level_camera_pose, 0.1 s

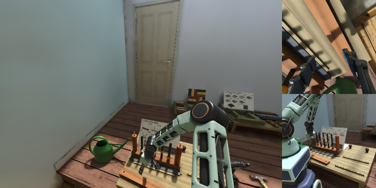R 23 742 464, -15 98 15, -60 3 -80, 70. Base. Camera 1067, 0 34 94, 100 0 0
R506686366485598515440503420070 B500500500

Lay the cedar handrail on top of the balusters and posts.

R509690360484598510452501412070
